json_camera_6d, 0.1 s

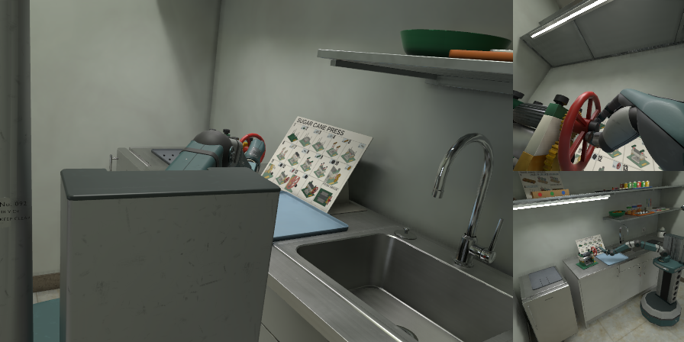R -11 -65 1505, -5 8 100, 49 -87 10, 7, tips 16 31 124, 15 62 125, 7 45 62. Base. Camera 1371, 12 -96 -25
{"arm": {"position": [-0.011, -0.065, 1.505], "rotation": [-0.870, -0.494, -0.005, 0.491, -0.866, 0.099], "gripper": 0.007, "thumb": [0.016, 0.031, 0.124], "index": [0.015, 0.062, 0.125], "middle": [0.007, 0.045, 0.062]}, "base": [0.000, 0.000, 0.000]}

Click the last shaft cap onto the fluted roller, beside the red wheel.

{"arm": {"position": [-0.012, -0.065, 1.506], "rotation": [-0.870, -0.494, -0.005, 0.491, -0.866, 0.099], "gripper": 0.000, "thumb": [0.021, 0.056, 0.115], "index": [0.019, 0.039, 0.116], "middle": [0.007, 0.045, 0.062]}, "base": [0.000, 0.000, 0.001]}
